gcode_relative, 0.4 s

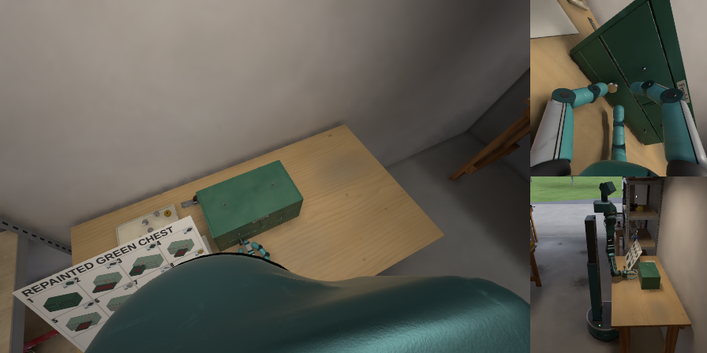R 338 -82 46, 100 -1 -10, 4 -87 50, 39, tips 0 -28 152, 25 14 152, -24 14 152. Base. Head -26 57. Camera 93 -29 876, 49 -23 -84, -43 -90 0

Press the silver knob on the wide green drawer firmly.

G91 G1 X8.7 Y-10.4 Z6.3 A0.0 B0.0 C0.0 S40.0
M100 (index) -1.5 -1.3 1.0
